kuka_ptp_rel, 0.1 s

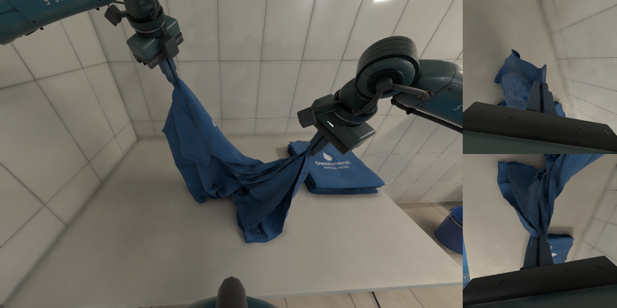R joints 99 54 -75 119 -95 95 -55, 453 -202 1091, 40 4 -92, 80 47 37, 3. L joints 122 28 -95 72 -87 85 -79, 608 163 1226, 53 -2 -85, 71 -54 45, 4. Torso joints 377. Base. Head 0 36. Camera 117 0 1321, 81 0 -59, 0 -100 0

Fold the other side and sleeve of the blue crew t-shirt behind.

R: GRIP(0.0)
L: GRIP(1.0)
